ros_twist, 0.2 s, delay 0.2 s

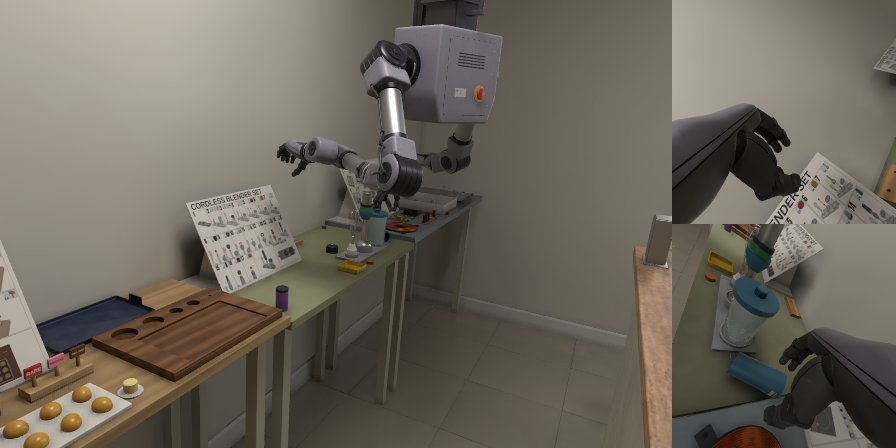R 499 -320 907, 4 -1 -100, 27 96 0, 62, tips 15 9 124, 24 86 125, 5 85 125, -11 40 66, -27 38 59. L 370 280 1144, 67 -2 -74, -72 22 -66, 40, tips 15 -19 124, 23 -74 125, 5 -75 125, -13 -75 122, -34 -75 109. Base. Camera -985 1235 1393, 73 -63 -26, -64 -77 6

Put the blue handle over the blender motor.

right_twist: {linear: {x: -0.004, y: 0.051, z: -0.063}, angular: {x: 0.01, y: 0.01, z: 0.14}}
right_gripper: {position: 0.062}
right_thumb: {thumb_x: 0.000, thumb_y: 0.000, thumb_z: 0.000}
right_index: {index_x: 0.000, index_y: 0.000, index_z: 0.000}
right_middle: {middle_x: 0.000, middle_y: 0.000, middle_z: 0.000}
right_ring: {ring_x: 0.000, ring_y: 0.000, ring_z: 0.000}
right_little: {little_x: 0.000, little_y: 0.000, little_z: 0.000}
left_twist: {linear: {x: 0.000, y: 0.000, z: 0.000}, angular: {x: 0.00, y: 0.00, z: 0.00}}
left_gripper: {position: 0.040}
left_thumb: {thumb_x: 0.000, thumb_y: 0.000, thumb_z: 0.000}
left_index: {index_x: 0.000, index_y: 0.000, index_z: 0.000}
left_middle: {middle_x: 0.000, middle_y: 0.000, middle_z: 0.000}
left_ring: {ring_x: 0.000, ring_y: 0.000, ring_z: 0.000}
left_little: {little_x: 0.000, little_y: 0.000, little_z: 0.000}
cmd_vel: {linear: {x: 0.000, y: 0.000}, angular: {z: 0.00}}
